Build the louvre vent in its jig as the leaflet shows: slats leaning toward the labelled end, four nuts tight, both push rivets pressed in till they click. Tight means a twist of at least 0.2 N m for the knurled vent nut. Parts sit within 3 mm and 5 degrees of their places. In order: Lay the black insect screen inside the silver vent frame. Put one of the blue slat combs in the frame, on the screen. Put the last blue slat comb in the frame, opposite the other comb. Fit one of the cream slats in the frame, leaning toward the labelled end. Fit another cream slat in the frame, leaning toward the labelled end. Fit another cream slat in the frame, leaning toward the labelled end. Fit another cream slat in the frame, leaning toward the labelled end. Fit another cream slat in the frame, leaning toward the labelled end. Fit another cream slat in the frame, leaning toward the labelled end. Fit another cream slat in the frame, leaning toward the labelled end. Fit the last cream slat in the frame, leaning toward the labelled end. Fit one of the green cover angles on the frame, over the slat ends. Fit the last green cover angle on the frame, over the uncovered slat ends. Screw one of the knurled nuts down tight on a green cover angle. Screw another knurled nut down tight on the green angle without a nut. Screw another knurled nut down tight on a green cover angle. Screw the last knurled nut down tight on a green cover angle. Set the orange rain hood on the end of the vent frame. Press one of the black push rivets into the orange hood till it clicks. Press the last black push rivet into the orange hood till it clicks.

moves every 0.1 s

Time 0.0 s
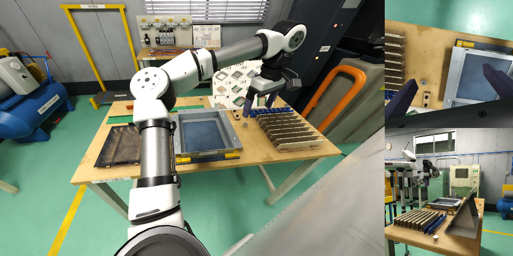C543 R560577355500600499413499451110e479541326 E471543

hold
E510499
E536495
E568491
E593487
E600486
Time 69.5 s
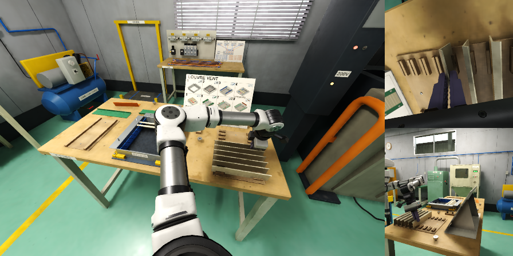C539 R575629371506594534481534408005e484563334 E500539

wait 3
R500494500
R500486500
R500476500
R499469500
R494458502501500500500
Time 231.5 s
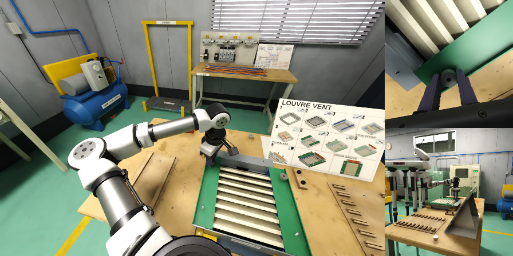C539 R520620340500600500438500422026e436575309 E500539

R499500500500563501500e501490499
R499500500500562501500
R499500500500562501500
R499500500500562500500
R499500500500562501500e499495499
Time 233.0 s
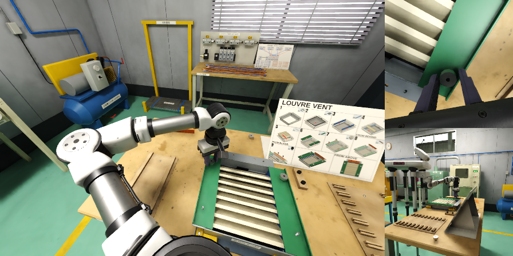C539 R520620340500600499415499447033e436565308 E500539

R500500500500438500500
R500500499500437500500
R500500500500438500500
R501500500501438500500
R501500500500438499500
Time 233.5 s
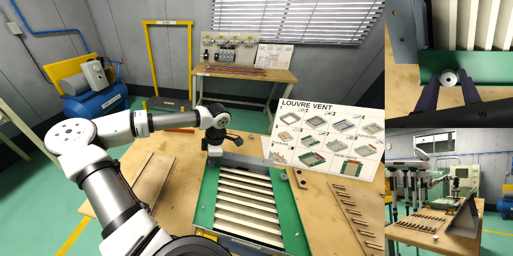C539 R520620340499600499510500400033e437556306 E500539

R500499500500438499500e502486495
R499500500500438500500e500498499
R500500500500437500500
R501500500500437500500e499500500
R500500500500438500500e500500500
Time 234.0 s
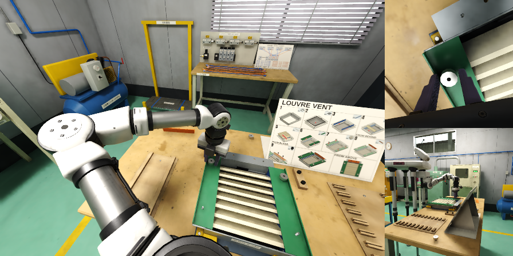C539 R520620340500600499589500455033e438552305 E500539

R500500500500438500500e500503501
R500500500500438500500e500502501
R501500500500438500500
R500500500500438500500e500501500
R500500500500438500500e500501500
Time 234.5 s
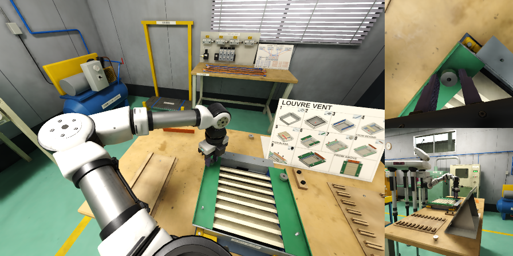C539 R520620340500600499573501569033e438552305 E500539

R500500500500438500500
R500500500500437500500
R500500500500441500487e503487496
R499500500500462500500e500499499
R500500500500485500500
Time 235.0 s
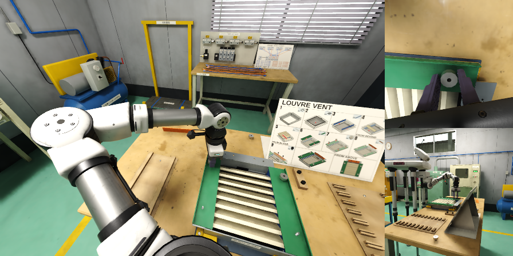C539 R520620340500600500492500600026e439548303 E500539

R500500500500497500500
hold
hold
R500500500500500500492
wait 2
R500500500500525500500
R500500500500550500500
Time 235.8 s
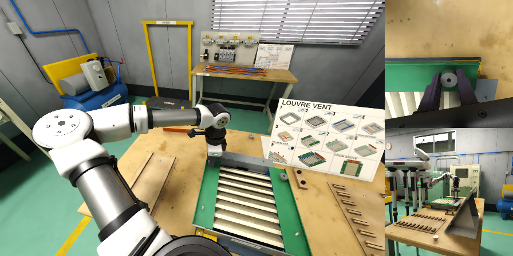C539 R520620340500600500503500600026e439549304 E500539

R500500500500561500500
R500500499500562500500e496522506
R500500499500562500500
R500500499500562500500
R500500499500563500500
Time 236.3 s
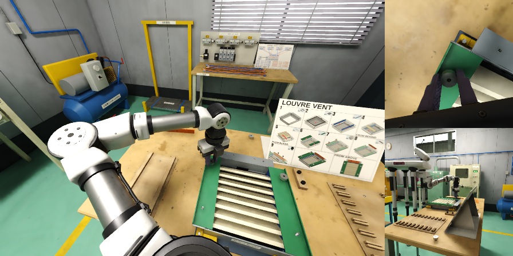C539 R520620340500600499595500532026e437559306 E500539

R500500499500563500500e500519505
R500500499500562500500
R500500499500562500500
R499500499500562500500
R499500499500563500500
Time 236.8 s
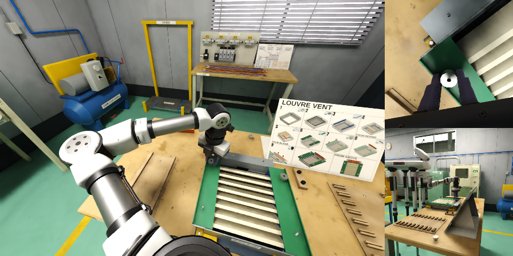C539 R520620340500600500571499429026e436568308 E500539

R499500499500563501500e499517503
R499500499500562501500
R499500499500562501500
R499500499500562501500
R499500500500562501500e499495499
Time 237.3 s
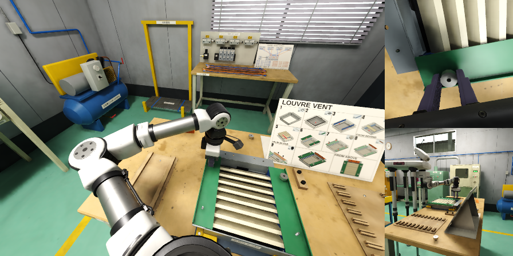C539 R520620340500600500467500405026e436575310 E500539

R499500500500563500500
R499500500500563500500
R499500500500562501500
R499500500500562501500e500490499
R499500500500562501500
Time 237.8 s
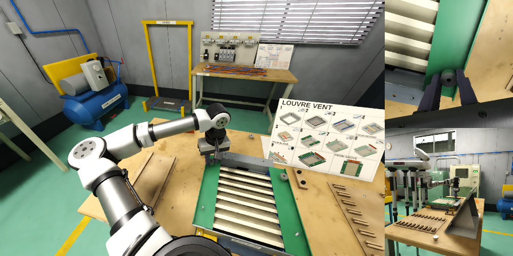C539 R520620340500600499403500477026e436574310 E500539

R499500500500562500500
R499500500500562500500
R499500500500563500500
R500500500500555500510
R500500500500513500507
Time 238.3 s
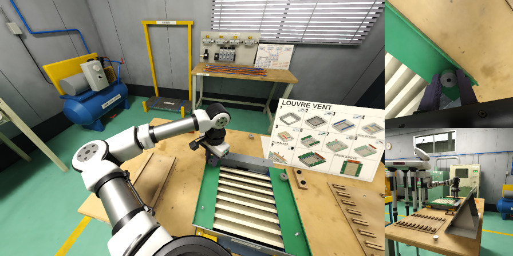C539 R520620340500600499437501578026e437578310 E500539

R500500500500467500500
R499500500500443500500
R499500500500438500500
R500500500500438500500
R500500500500437500500
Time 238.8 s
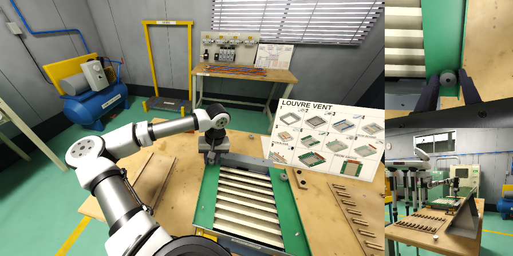C539 R520620340500600499401500488033e436572309 E500539

R500499500500437500500
R500500500500438500500
R500500500500438500500
R500500500500438500500
R500499500500438499500
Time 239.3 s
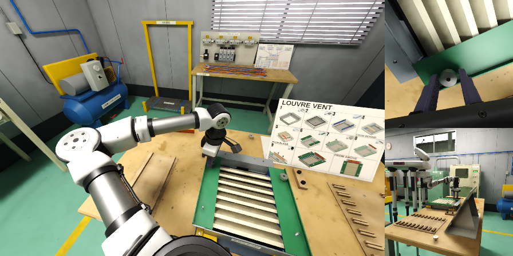C539 R520620340499600499467499406033e436564308 E500539

R500500500500438499500
R500500499500438500500
R501500500500438500500
R501500500500438500500
R500500500500437500500
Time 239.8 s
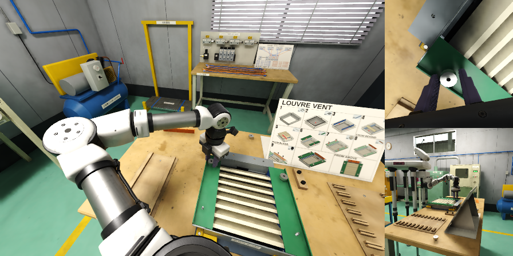C539 R520620340500600499570500428033e437555305 E500539

R500500500500437500500e502486496
R500500500500438500500e499500499
R500500500500438500500
R500500500500438500500e499504501
R500499500501438500500e499502500
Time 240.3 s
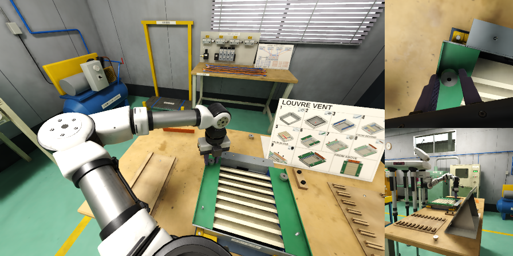C539 R520620340500600499595501531033e438552305 E500539

R500500500501438500500e500500500
R500500500500438500500e500500500
R500500500500438500500
R500500501500437500500e503487497
R500500500500441500467
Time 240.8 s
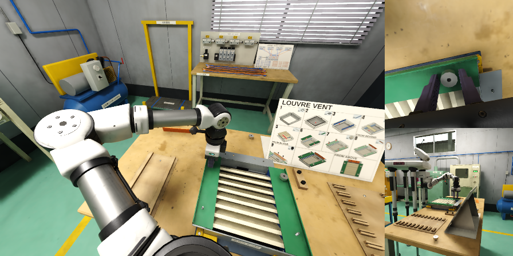C539 R520620340500600500514500599033e439550304 E500539

R500500500500462500500
R500500500500485500500
R500500500500497500500
hold
hold
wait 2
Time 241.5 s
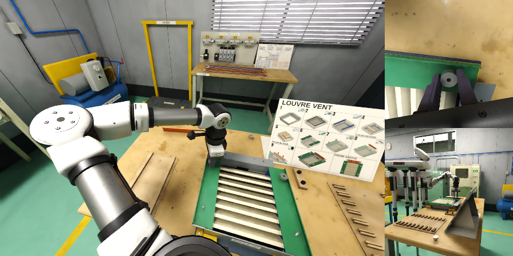C539 R520620340499600500490500600026e440546303 E500539

R500500500500520500500
R500500500500540500500
R500500500500550500500
R500500500500551500500e495520505
R500500500500551500500
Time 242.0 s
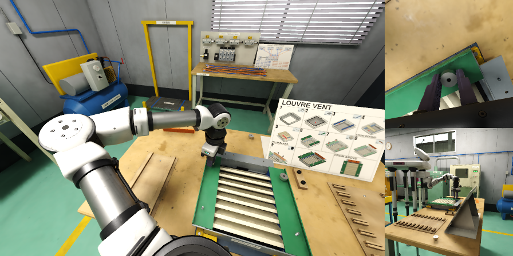C539 R520620340500600500559500581026e438553305 E500539

R500500499500550500500
R500500499500550500500
R500500499499551500500
R500500499499551500500
R500500499500550500500e499517504
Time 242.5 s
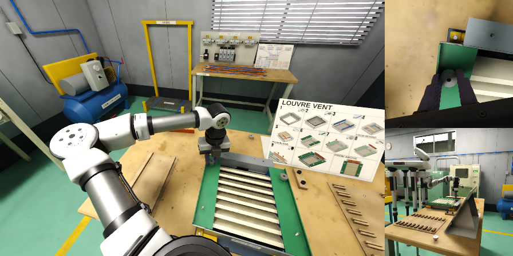C539 R520620340500600499600500504026e437560307 E500539

R500500499500550500500
R500500499500551500500
R499500499500551500500
R499500499500551500500
R499500499500550501500
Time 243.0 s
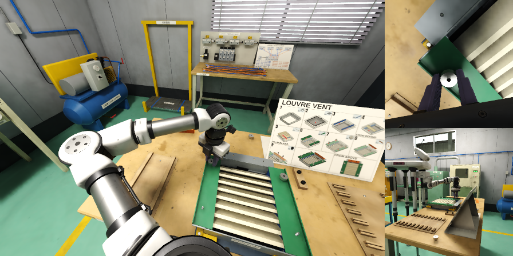C539 R520620340500600500571500430026e436568308 E500539

R499500499500550501500
R499500499499551501500e500513503
R500500500499551500500
R501500500500550500500
R501500500500550500500
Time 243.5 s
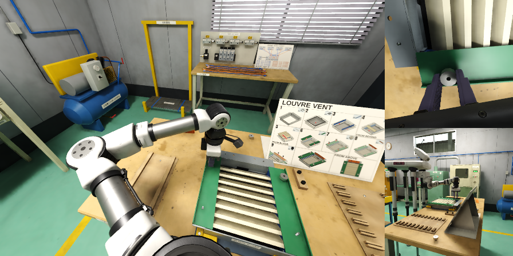C539 R520620340500600500480500402024e436573309 E500539

R501500499500551500500
R501500499500551500500e500494499
R501500499500551500500
R500500499500551500500
R500500499499551500500
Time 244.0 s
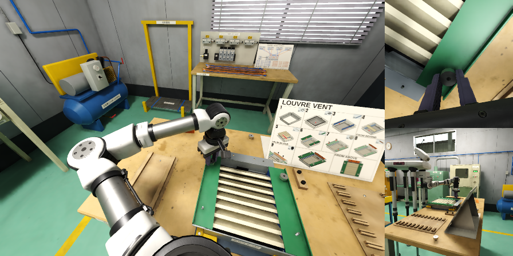C539 R520620340500600500415500447024e436574309 E500539

R500500498500551500500e500502500
R500500498500551501500e499488498
R500500498500549501500
R500500500500486500500e500506501
R500500502500466499500
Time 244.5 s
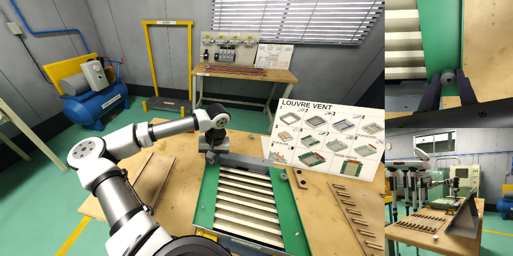C539 R520620340500600500400500493025e436574309 E500539

hold
hold
hold
R500500500500500500516
hold
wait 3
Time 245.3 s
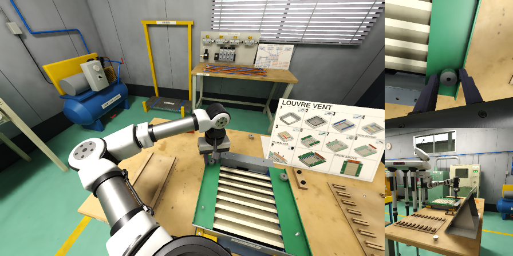C539 R520620340500600500401500486040e436575310 E500539

hold
hold
hold
R500486500
R500474501500498500500e502479499
R504476504500491500500e505475501
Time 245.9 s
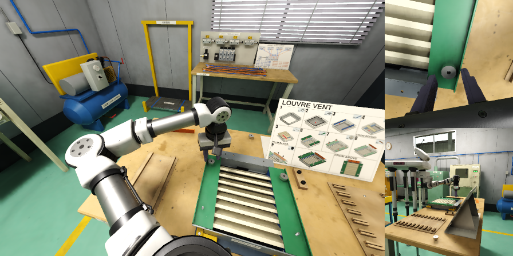C539 R520615340500600500401500485040e437571309 E500539

R508487508501483501500e509479505
R513495512501475501500
R515499514501469501500
R517501516501464501500
R519501519501460501500
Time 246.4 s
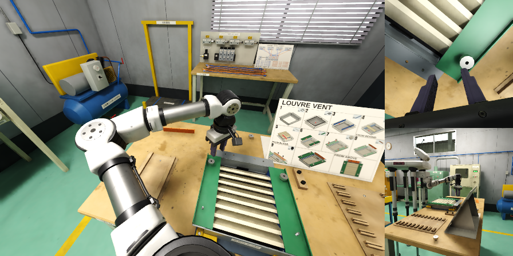C539 R527612348497600501423499436040e444562314 E500539

R522500521502454502500
R524500523502450502500
R526500524502447502500
R526501524502446502500
R526501524501445502500
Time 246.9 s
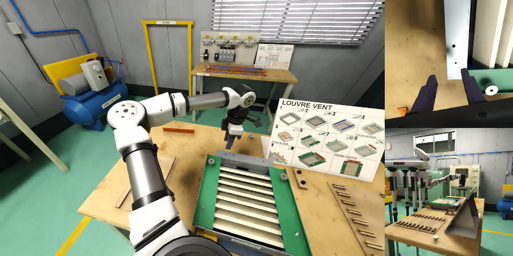C539 R540612360492600499504499400040e461554323 E500539

R526501523500445502500
R527501523499445502500
R527501523498446502500
R527500524499446502500
R527500524499445502500
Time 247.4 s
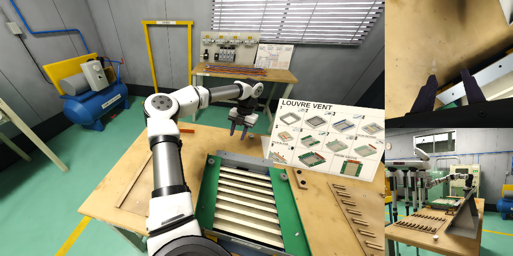C539 R554613372493599488585499448040e480552330 E500539

R528501523499445501500
R529501523498446500500
R529501524498446499500
R529501525498446499500
R527501524499448499500
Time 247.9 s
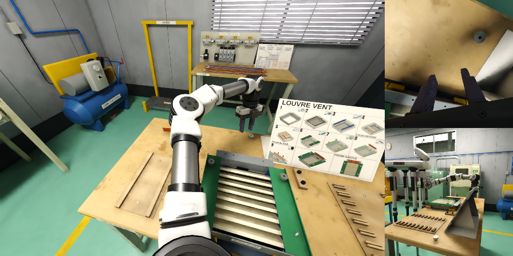C539 R569613384507598484591500542040e496555333 E500539

R526500522499452498500
R523500520499457498500
R521501518499462498500
R517501516499467499500
R514503514499472499500
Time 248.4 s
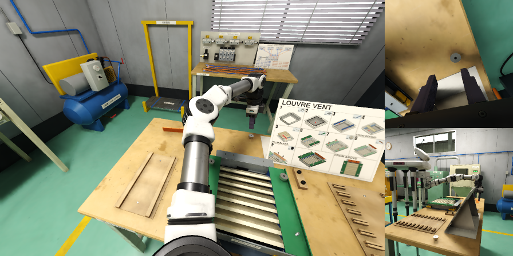C539 R579614394518598491542500591040e506557333 E500539

R511513510499479499500
R508524507500485500500
R504528504500492500500
R501525502
R500515501
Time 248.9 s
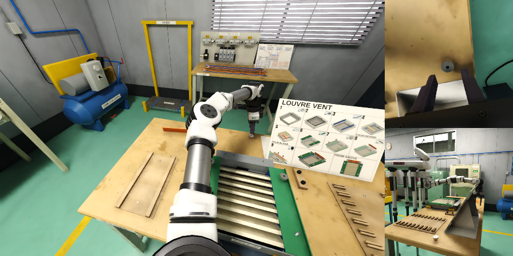C539 R582625397520598494525501597040e509562334 E500539

hold
hold
hold
hold
R500509499
R501516498
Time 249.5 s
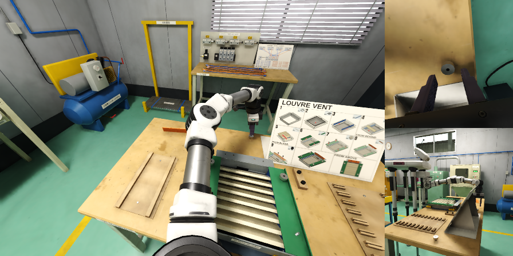C539 R582628396520598494525501597040e509563335 E500539

R502519497
R502515498
R502514499
R502512499
R502507499
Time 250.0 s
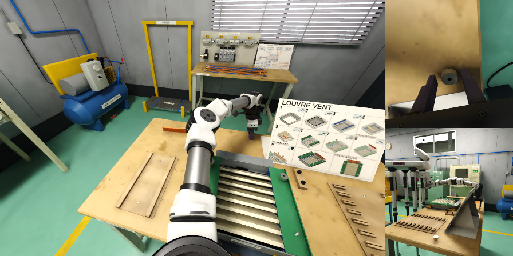C539 R583635396520598494525501597040e509566335 E500539

R501502500
hold
R500500500500500500460
R500500500
hold
hold
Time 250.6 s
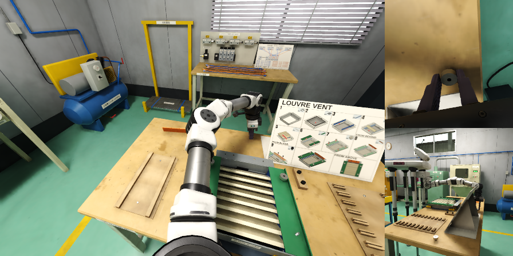C539 R583635396520598494525501597026e509567335 E500539

hold
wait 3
R500490500
R500477500
R499462500
R499455497
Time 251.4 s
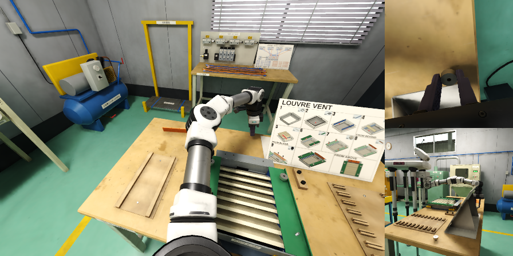C539 R583627396520598494525501597025e509563335 E500539

R496453483
R491458467
R486474451e453473491
R484491440e447489493
R483500435e448496492
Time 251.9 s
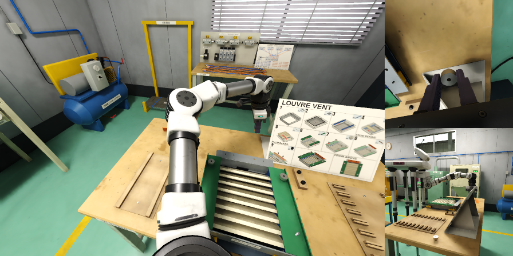C539 R579610381520598495525500597025e492550331 E500539

R483501434499501500500e454500492
R486500433499505500500e462502492
R490500432499510500500e471500492
R495500431499516500500e482498493
R499500431499519500500
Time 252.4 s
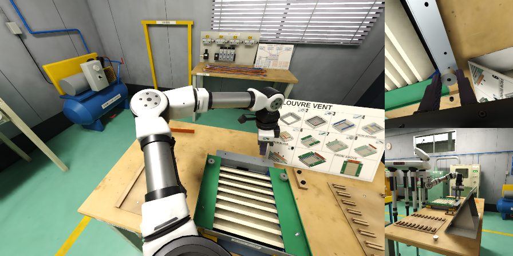C539 R573610343519598493537499593025e474548326 E500539

R503501431499521500500
R505501431499522500500
R506500431499523500500
R505500431499522500500e515500505
R505500431499518500500e520500506
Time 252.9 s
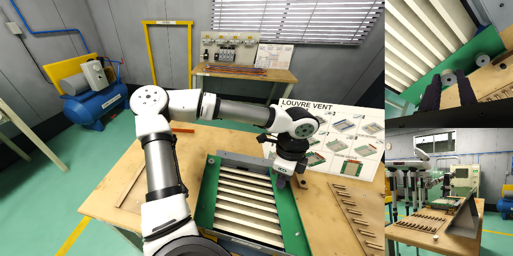C539 R574610312515598487566500575025e477546326 E500539

R505500432499515500500e526510511
R505500437499513500500e530511511
R504502446499511500500e530506508
R503507463499508500500
R502512479
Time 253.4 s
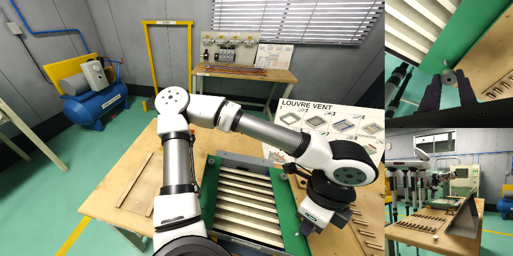C539 R577611279511598483583500556025e490548330 E500539

R501510491
hold
hold
R500500501500501500500
hold
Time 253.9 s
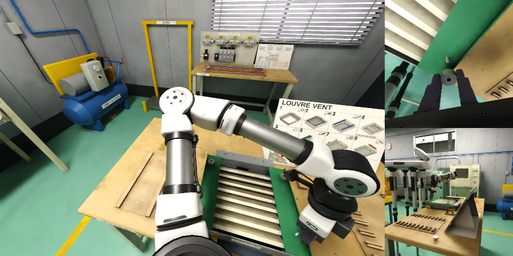C539 R577614277511598482584501555025e492549331 E500539

R500500500
hold
hold
R497501505
R495504509
R495507508
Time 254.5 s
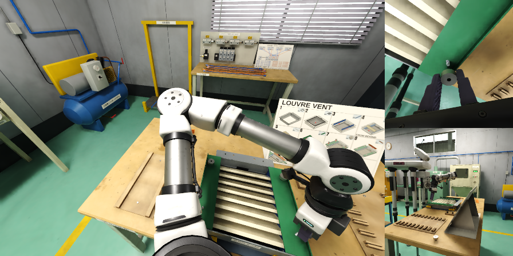C539 R576614278511598482584501555025e490550331 E500539

R498509503
R500510500
R500510500
R500507500
hold
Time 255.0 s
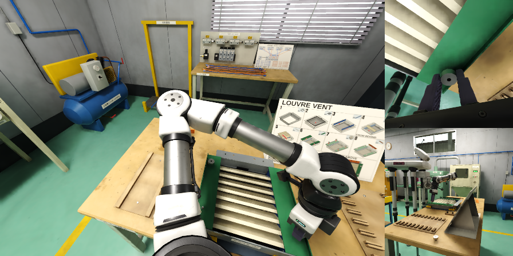C539 R576619280511598482584500555025e490551331 E500539

hold
R500500500500500500500
hold
hold
hold
R500500500500500500510
R500500500500500500508
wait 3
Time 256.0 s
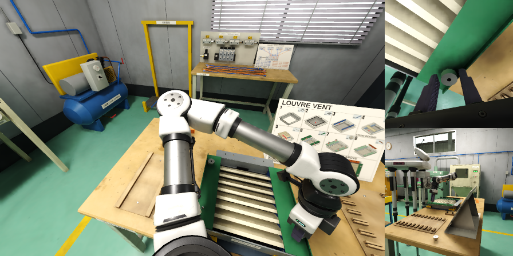C539 R576619280511598482584500555033e490551331 E500539

hold
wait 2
R500501500503502502500
R499501500507505504500
R500501499510507505500
R500500500511507506500e525491498
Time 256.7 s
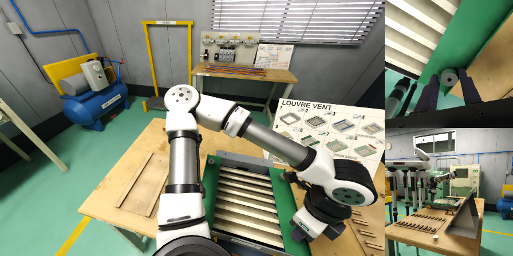C539 R576619279505600492587500548033e495547330 E500539

R500500500509506505500e523500501
R500500501506505504467e517504502
R499500501504503502500
hold
hold
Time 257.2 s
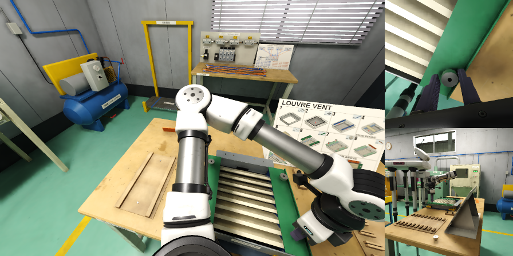C539 R575619280500600500590500543025e502547330 E500539

hold
hold
R500500499
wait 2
R499500499500524500504
R499500499500548501500e503522508
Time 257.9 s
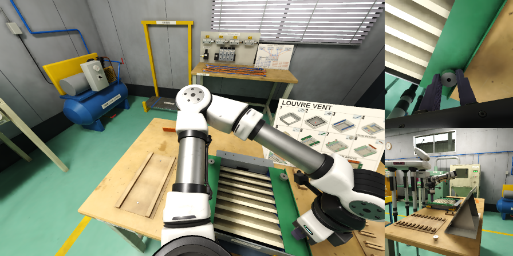C539 R575619280500600500594500533024e502548331 E500539

R499500499500560501500
R499500499500560501500
R499500499500561501500
R499500499499561501500e503525507
R499500499499561501500
